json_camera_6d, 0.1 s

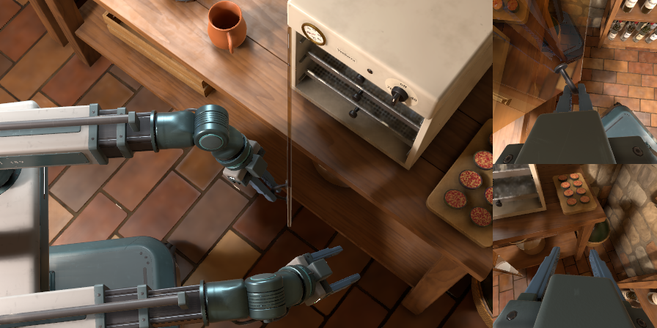R 186 192 1395, 65 -12 75, 50 81 -31, 50. L 53 57 1491, 49 51 71, -47 84 -28, 10. Camera 1606, -6 -33 -94
{"right": {"position": [0.186, 0.192, 1.395], "rotation": [0.571, -0.580, -0.581, 0.503, 0.806, -0.310], "gripper": 0.050}, "left": {"position": [0.053, 0.057, 1.491], "rotation": [0.735, 0.198, -0.648, -0.471, 0.837, -0.279], "gripper": 0.010}}

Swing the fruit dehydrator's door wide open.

{"right": {"position": [0.186, 0.191, 1.395], "rotation": [0.571, -0.580, -0.581, 0.503, 0.807, -0.311], "gripper": 0.050}, "left": {"position": [0.023, 0.050, 1.494], "rotation": [0.651, 0.317, -0.689, -0.614, 0.754, -0.234], "gripper": 0.000}}
